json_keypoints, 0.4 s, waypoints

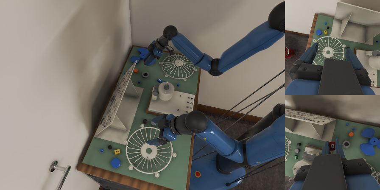R 623 -223 1054, 50 21 -84, 40 -92 1, 20. L 482 222 1088, 64 1 -77, 1 -100 0, 94. Base. Camera 449 524 1806, 15 -55 -82, -97 -26 0
{"right": {"points": [562.5, -248.0, 1154.3, 615.1, -204.8, 1053.4, 630.9, -241.6, 1053.9]}, "left": {"points": [404.8, 220.8, 1180.1, 482.8, 164.6, 1088.5, 481.3, 278.6, 1088.1]}, "base": [0.0, 0.0, 0.000]}

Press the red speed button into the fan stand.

{"right": {"points": [402.4, -173.4, 1148.9, 466.7, -150.7, 1049.6, 470.5, -170.7, 1049.6]}, "left": {"points": [404.7, 220.9, 1180.3, 482.8, 164.7, 1088.6, 481.2, 278.7, 1088.3]}, "base": [0.2, 0.1, 0.000]}
